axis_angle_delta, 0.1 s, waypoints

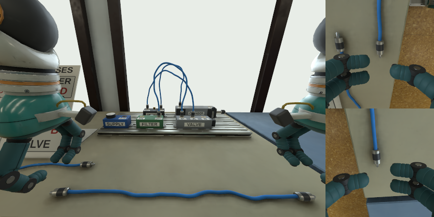R 367 -270 58, 0 -11 -99, 100 -3 0, 25, tips 0 -22 129, 12 20 131, -12 20 131. L 361 209 62, 0 11 -99, -100 -1 0, 24, tips 0 21 130, 12 -20 130, -12 -20 131. Base. Camera 200 2 231, 96 2 -28, 2 -100 0

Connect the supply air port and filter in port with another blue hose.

right position: 0.0 0.5 -1.5; rotation: 0.67 0.01 -0.74 0.5; gripper: 2.6; index: 0.0 0.0 0.0; middle: 0.0 0.0 0.0
left position: 0.0 -0.5 -1.5; rotation: -0.84 0.38 0.40 0.4; gripper: 2.4; thumb: 0.0 0.1 0.0; index: 0.0 0.0 0.0; middle: 0.0 0.0 0.0
base: 0.0 0.0 0.0
